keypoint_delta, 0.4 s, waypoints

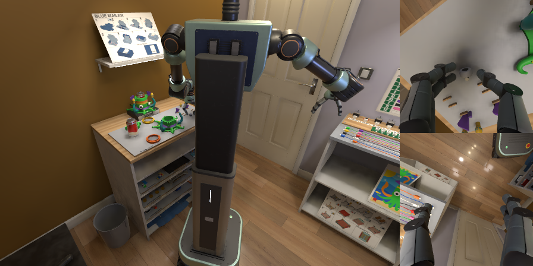R 780 548 1107, 0 100 0, -97 0 25, 126, tips 0 -75 146, 12 74 147, -12 74 147. L -64 717 1412, 2 100 -4, -97 1 -23, 38, tips 0 28 145, 12 -26 146, -12 -27 147. Base. Camera 1625, 1 54 84, 100 -1 0

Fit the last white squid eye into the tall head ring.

R500500500500500501500500501 L500514500496500499505500501t500500500i500500500m500500500 B500500500
